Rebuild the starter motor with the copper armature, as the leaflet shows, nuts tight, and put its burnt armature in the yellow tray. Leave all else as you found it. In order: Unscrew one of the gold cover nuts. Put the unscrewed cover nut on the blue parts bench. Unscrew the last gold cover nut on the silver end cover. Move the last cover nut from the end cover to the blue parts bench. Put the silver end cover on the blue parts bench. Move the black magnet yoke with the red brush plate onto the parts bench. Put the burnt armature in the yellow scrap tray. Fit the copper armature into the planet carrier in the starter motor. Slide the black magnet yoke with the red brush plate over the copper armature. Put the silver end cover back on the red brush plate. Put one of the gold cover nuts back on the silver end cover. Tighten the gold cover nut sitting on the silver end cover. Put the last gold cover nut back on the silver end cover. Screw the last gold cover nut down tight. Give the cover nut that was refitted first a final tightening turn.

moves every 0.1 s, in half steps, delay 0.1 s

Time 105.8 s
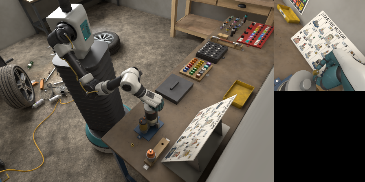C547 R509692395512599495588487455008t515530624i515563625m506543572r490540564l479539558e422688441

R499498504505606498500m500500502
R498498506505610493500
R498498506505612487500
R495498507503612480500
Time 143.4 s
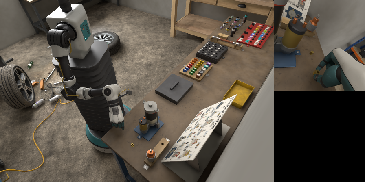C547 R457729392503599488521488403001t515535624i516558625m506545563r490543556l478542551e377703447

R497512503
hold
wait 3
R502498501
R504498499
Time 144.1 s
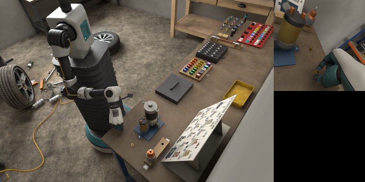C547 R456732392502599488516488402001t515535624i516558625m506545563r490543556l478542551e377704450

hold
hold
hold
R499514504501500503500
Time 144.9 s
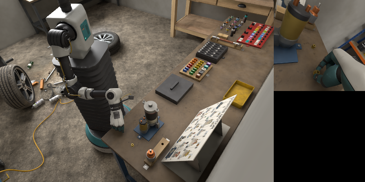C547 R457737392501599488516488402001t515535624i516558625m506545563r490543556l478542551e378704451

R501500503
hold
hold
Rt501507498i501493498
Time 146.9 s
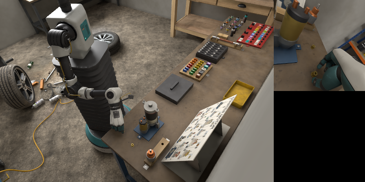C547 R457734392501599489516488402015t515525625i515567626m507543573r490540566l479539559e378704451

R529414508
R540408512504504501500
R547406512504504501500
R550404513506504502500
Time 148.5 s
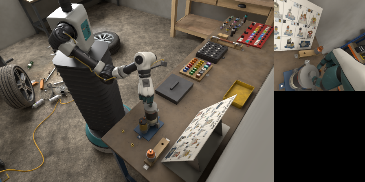C547 R501685403500600500507500400013t516527624i515566626m507544574r490540566l479539559e439681457

R497496503
R497496501500500500500
R499496502t499499500i500502500m500500501
Rt499491502i500512502m499501512
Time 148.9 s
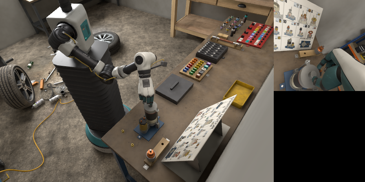C547 R501685403500600500507500400013t516527624i515566626m507544574r490540566l479539559e439681457

Rt499477502i501524502m498510532
Rt500468499i504531499m497536545
Rt501471497i508524497m500554536
Ri507515497m502544518
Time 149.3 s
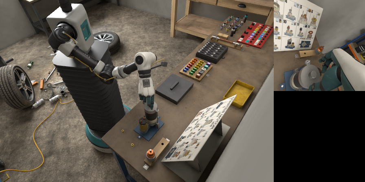C547 R501685403500600500507500400065t515500626i518595627m504565617r490540566l479539559e439681457

Rm502528502
Rm501514499
hold
hold
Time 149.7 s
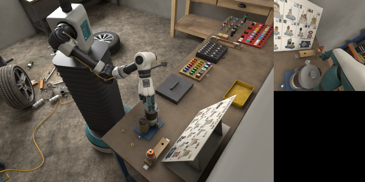C547 R501685403500600500507500400096t515488623i523604625m506605625r490540566l479539559e439681457

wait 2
R497498503t500502500i500499500m500498500
R497512503t500508501i500495500m500494500
R497528503i500496500
R499536504i501500499m500494500
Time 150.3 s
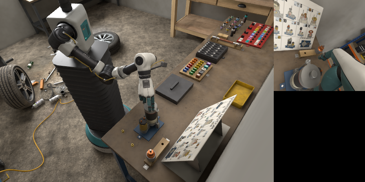C547 R501687403500600500507500400092t516493624i523598627m506603625r490540566l479539559e439681457

R499536504i501503498m500496500
R499536504i501504498
R499530504t500502500i500508498
R499516502t500506501i500505498m500497500r500500499l500500499
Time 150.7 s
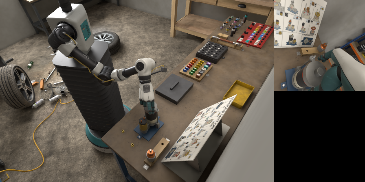C547 R501696403500600500507500400086t515496624i524596627m506598625r490540566l479539559e436685458

R497504501t499500500m500499500r499500500l500501500
Ri500498499l500500501
Ri500498500l500500501
Ri500498500
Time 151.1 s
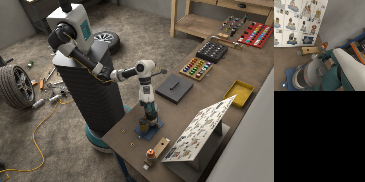C547 R501697403500600500507500400086t515496624i523597626m506597625r490540566l478539560e434686459

Rt500499500r501500500
hold
R497494503
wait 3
Rt500506500i500495500m500495500
hold
Rt500505500i500496500m500495500
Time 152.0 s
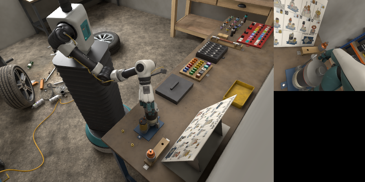C547 R501697403500600500507500400083t515497624i523596626m506596625r490540566l479539560e434686459

Rt500505500i500496500m500495500
Rt500505500i500495500m500495500
Rt500505500m500495500
Rt500500501i500495500m500499500
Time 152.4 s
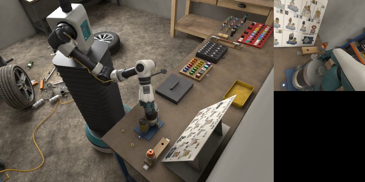C547 R501697403500600500507500400069t515504624i523589625m506588625r490540566l479539560e434686459

Rt500509500i500496500m500496500r500500499l500500499
Rt501521499i500492500m500491499r500500497l501500497
Rt502530497i499488500m500487498
Rt502527497r500500497l501501497
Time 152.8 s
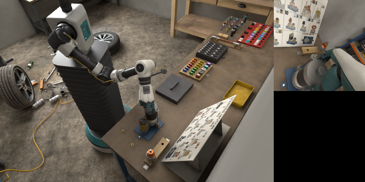C547 R501697403500600500507500400066t515506625i524588625m506587625r491540564l479539558e434686459

Rt502528497i499486500m500486498r500500497l501500497
Rl500500498
Rr500500497l500500498
hold
Rr499500497l500501498
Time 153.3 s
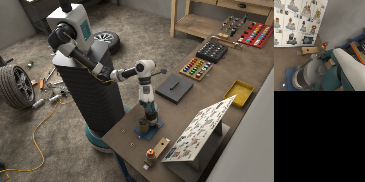C547 R501697403500600500507500400065t515507625i524588626m506587625r491540560l479540554e434686459

hold
R499488504
R499476504r500501499l500501498
R499454504
R497436503
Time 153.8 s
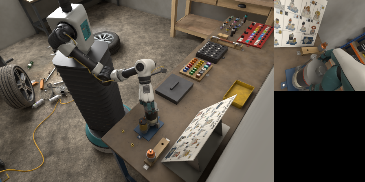C547 R501695403500600500507500400065t515507625i524588626m506587625r490540558l478541552e435685459

R500428513500494500500i498486499r500501499
R505434529500484500500
R509454548500474500500
R511478561500466500500r500502499
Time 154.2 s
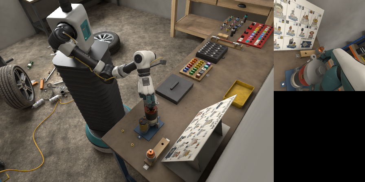C547 R501682405500600500512500401065t515507625i524588625m506587625r490541557l478541551e440681459

R513492566500464500500
R513496566500462500500
R513500561500462500500
R511504559500462500500
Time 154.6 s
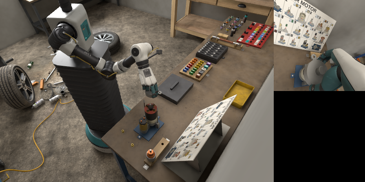C547 R504680418500600500537500407065t515507625i524588625m506587625r490543556l478541551e440682468

R510512552500464500500
R509522548501464498500
R507534536501464498500
R503544528500462500500
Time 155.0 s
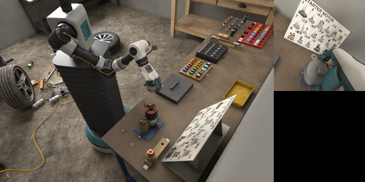C547 R506683429500600500561500421065t515507625i524588625m506587625r490543556l478541551e437685477

R501550522500462500500
R502556518500462500500
R503560516500462500500
R501560515500464500500
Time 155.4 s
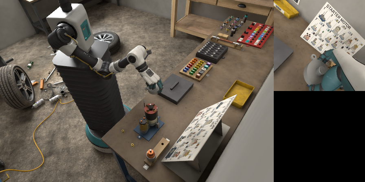C547 R507695434500600500581500441065t515507625i524588625m506587625r490543556l478541551e430691478

R500558517501464498500
R500558517501462498500
R501560515500462500500
R501560515500464500500
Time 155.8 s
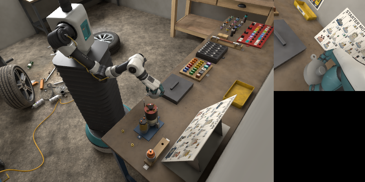C547 R508708437500600500594500466065t515507625i524588625m506587625r490543556l478541551e422696475

R501560515500464500500
R501558515500462500500
R501558515500466500500
R502556513501472498500
